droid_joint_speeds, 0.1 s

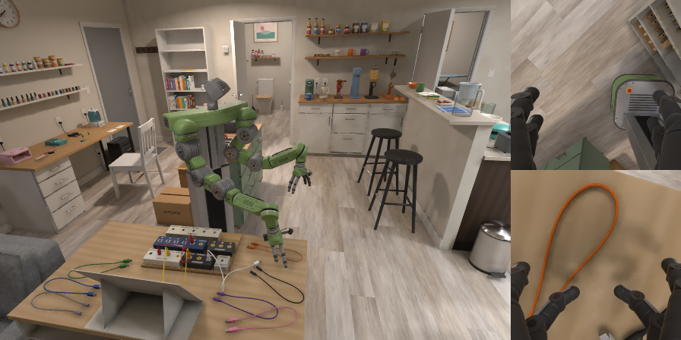R joints -11 31 41 21 40 -105 75, 659 -57 811, 8 14 -99, 85 -52 0, 126, tips 18 -83 142, 18 82 143, -18 30 146, -18 -29 146. L joints 34 -40 95 63 75 -164 131, 363 386 903, 0 0 -100, 0 -100 0, 126, tips 18 74 147, 18 -74 147, -18 -74 147, -18 74 147. Torso joints 654. Base. Camera 1457 -771 1775, -73 54 -43, 61 79 -4

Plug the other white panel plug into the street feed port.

[0.44, -1.17, 0.81, 0.74, 0.79, 0.23, -0.45, 0.00, 0.000, 0.000, 0.000, 0.000, 0.000, 0.000, 0.000, 0.000, 0.000, 0.000, 0.000, 0.000, 0.00, 0.01, 0.00, -0.01, 0.00, 0.00, 0.00, 0.00, 0.000, 0.000, 0.000, 0.000, 0.000, 0.000, 0.000, 0.000, 0.000, 0.000, 0.000, 0.000, 0.000, 0.000, 0.000, 0.00]
